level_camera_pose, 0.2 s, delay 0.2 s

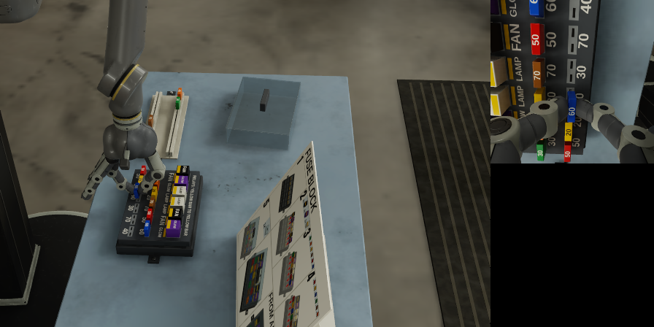R -245 1101 1245, 0 100 0, -100 0 5, 2, tips 0 -15 175, 30 105 172, 0 11 177, -30 103 173. Camera 2027, 0 64 77, 100 0 0
R439775561500600500400500505002t500500500i500500500m500500500r500500500

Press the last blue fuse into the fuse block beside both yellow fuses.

R439778561500600500400500505000t500521489i500501500m500467480r500505497
